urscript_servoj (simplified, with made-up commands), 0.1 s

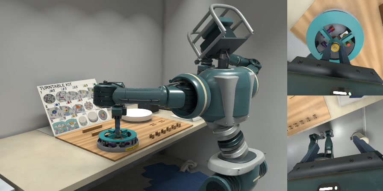R joints 123 73 -91 126 -63 109 -123, 306 -292 263, -1 0 -100, 0 -100 0, 110. L joints 96 61 -100 112 -89 85 -82, 425 273 87, 1 0 -100, 74 -68 0, 25. Torso joints 383. Base. Camera -618 1082 531, 71 -67 -20, -69 -73 1
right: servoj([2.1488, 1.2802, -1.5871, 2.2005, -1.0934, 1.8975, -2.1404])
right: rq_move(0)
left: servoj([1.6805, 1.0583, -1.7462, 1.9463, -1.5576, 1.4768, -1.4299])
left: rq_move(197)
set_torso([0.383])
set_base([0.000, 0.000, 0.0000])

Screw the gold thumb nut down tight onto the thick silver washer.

right: servoj([2.1499, 1.2802, -1.5861, 2.1987, -1.0921, 1.8993, -2.1413])
left: servoj([1.6951, 1.0530, -1.7619, 1.9473, -1.5503, 1.4705, -1.4414])
left: rq_move(255)
set_base([0.000, 0.000, -0.0001])
